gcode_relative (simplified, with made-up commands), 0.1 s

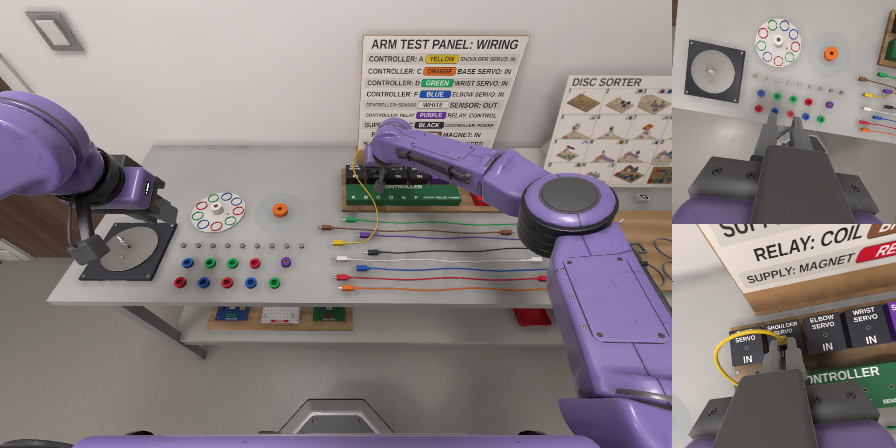R 750 -121 69, 56 0 -83, -1 -100 0, 11. L 421 291 246, 37 0 -93, 0 -100 0, 21. Head 0 52. Camera 124 0 594, 62 0 -78, 0 -100 0

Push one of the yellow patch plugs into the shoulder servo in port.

T1 G91 G1 X0.0 Y0.0 Z-1.9 A0.0 B0.0 C0.0 S0.1
